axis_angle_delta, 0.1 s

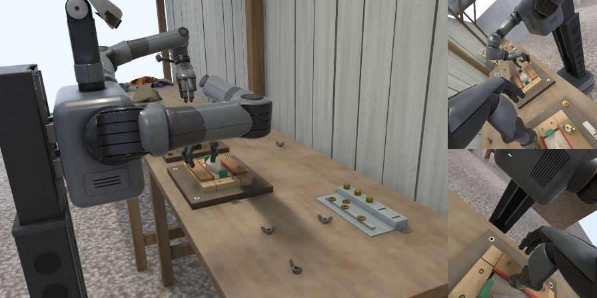R 350 147 108, 0 4 -100, -100 -1 0, 55, tips 17 11 124, 27 82 125, 6 81 125, -13 40 66. L 416 539 242, 1 0 -100, 0 100 0, 71, tips 16 -3 123, 27 -90 125, 6 -90 125, -13 -40 66. Base. Camera 23 -981 542, 32 89 -32, 93 -36 -6

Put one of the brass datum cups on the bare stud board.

right position: 0.0 -0.1 0.8; rotation: -0.58 0.78 0.22 0.1; gripper: 5.4; thumb: 0.0 0.0 0.0; index: 0.0 0.0 0.0; middle: 0.0 0.0 0.0; ring: 0.0 0.0 0.0
left position: 0.0 0.0 0.0; gripper: 7.1; thumb: 0.0 0.0 0.0; index: 0.0 0.0 0.0; middle: 0.0 0.1 0.0; ring: 0.0 0.0 0.0
base: 0.0 0.0 0.0
